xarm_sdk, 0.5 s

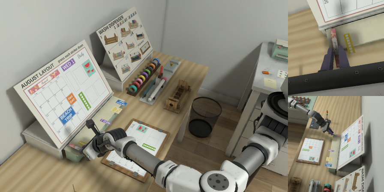R 918 50 88, 65 -24 -72, -35 -94 0, 14. Camera 645 632 908, 6 -76 -65, -99 -14 7
arm.set_servo_cartesian([917.9, 50.4, 88.4, -179.6, -43.6, -20.6])
arm.set_gripper_position(107)

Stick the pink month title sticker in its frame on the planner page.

arm.set_servo_cartesian([890.4, 39.1, 97.9, -179.9, -43.2, -40.1])
arm.set_gripper_position(76)
